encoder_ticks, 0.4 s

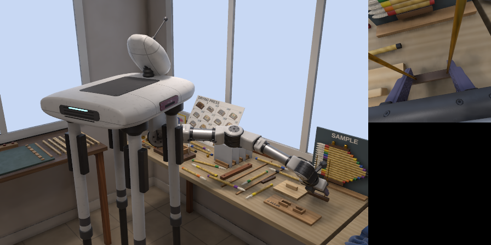R joints 63 92 108 47 122 80 -97, 446 -739 837, 66 -25 -71, -34 -94 1, 63. Torso joints 574. Base. Camera -1072 -856 1665, 83 45 -33, 48 -88 -1
2761,3099,3278,2586,3432,2960,942,63,574,0,0,2048

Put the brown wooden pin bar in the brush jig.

2720,3178,3244,2792,3402,3084,849,53,574,0,0,2048
